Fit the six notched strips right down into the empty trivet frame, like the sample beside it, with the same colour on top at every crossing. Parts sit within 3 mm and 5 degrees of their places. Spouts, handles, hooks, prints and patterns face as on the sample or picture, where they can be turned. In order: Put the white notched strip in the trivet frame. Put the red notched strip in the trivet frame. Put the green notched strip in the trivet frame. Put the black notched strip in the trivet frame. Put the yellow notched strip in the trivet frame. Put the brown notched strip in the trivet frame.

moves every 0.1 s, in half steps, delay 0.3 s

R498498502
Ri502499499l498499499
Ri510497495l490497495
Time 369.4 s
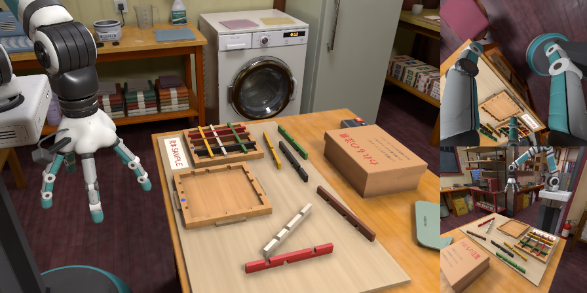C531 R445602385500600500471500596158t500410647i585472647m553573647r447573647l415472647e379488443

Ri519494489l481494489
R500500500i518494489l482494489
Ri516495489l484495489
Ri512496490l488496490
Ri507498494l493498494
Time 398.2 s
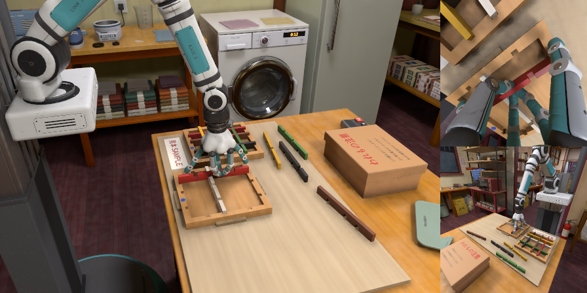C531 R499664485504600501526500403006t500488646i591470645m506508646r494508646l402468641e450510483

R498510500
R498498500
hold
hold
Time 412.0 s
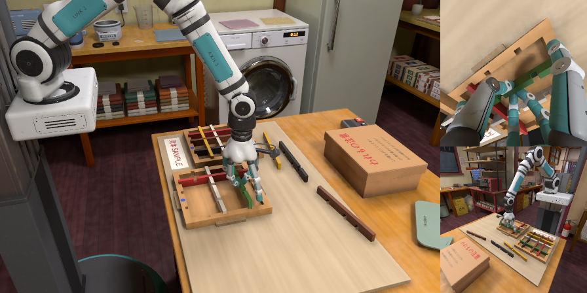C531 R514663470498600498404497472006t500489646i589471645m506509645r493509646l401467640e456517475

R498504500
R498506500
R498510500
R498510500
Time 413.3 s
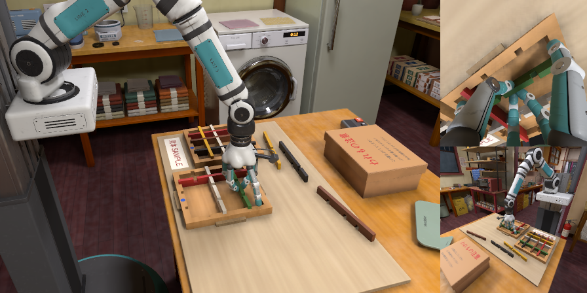C531 R513667470498600498404497472006t500489646i589471645m506509645r494509646l401467640e458520475

Rt500500499r499501499
Rm501501499r499501499
Rt500496499m503503499r497503499
Rm503504499r497504500
Rm502503500r498503500
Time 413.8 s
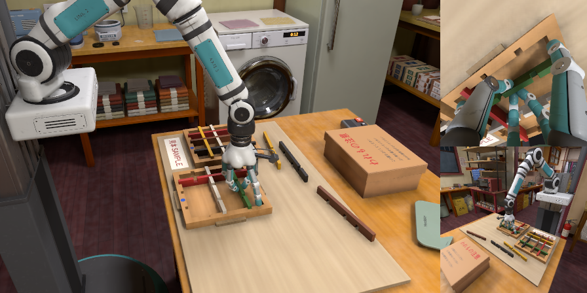C531 R513667470498600498404497472011t500486646i589471645m508511646r492511646l401467640e458520475

Rt500500501i501500500m501501500r499501500
R500498500t500501500
R500492500t500501500
R500484500502498500500t500498500i505498497m501501501r498502501l496499497
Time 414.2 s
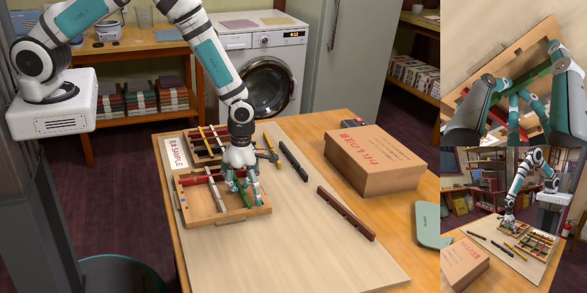C531 R513667470498600498404497472019t500482646i589471645m510514645r490514646l401467640e458520475

R502470502502492500500i514495492m501502501l493498495
R507458509500482500500t500497501i518494488r498503501l490497492
R517462519500464500500i515495489m501502501r499502500l493498494
R526474529502446500500i509497492l494498495
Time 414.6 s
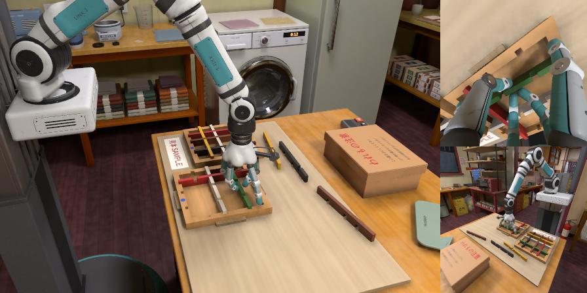C531 R514663470498600499405497469021t500481646i594469643m511514646r489515646l398467638e456518475

R536486537504428501500i508497493l495498495
R543494544504414499500
R547498547504408499500i507498494
R545498548504406499500i503499497l497499497
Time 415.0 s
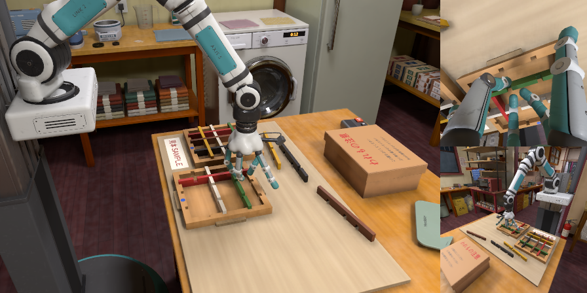C531 R520658476498600499423498436024t500480647i607465634m511516646r488516646l389464631e455517479

R547498548505406497500i501500499
R547498548505406497500i501500499
R547498547505406497500
R547500547505406497500
